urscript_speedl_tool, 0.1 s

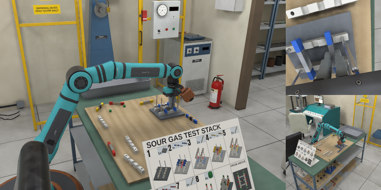R 184 697 1481, 0 100 0, 91 0 42, 9. Base. Camera 758, 0 39 92, 100 -1 0

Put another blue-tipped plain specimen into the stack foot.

speedl(in_tool([0.000, 0.000, 0.000, 0.00, 0.00, 0.00]), a=5)
rq_move(205)
set_base([0.000, 0.000, 0.00])
